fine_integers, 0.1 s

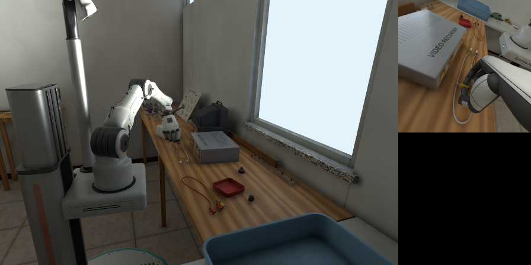R 409 532 832, 24 6 -97, -8 -99 -8, 0, tips 24 53 154, 26 79 156, 9 64 89, -14 61 80, -31 59 72. Base. Camera 191 -909 1358, 23 93 -30, 97 -24 2
40884,53158,83193,-30446,1301,-3608,0,2407,5253,15364,2603,7916,15573,883,6417,8898,-1406,6102,7960,-3104,5939,7235,0,0,0

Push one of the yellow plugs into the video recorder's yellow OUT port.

40885,53151,84254,-29654,962,-4389,51,2663,6681,14713,2867,6539,14823,884,6420,8890,-1426,6142,7930,-3047,5936,7235,3,-12,0
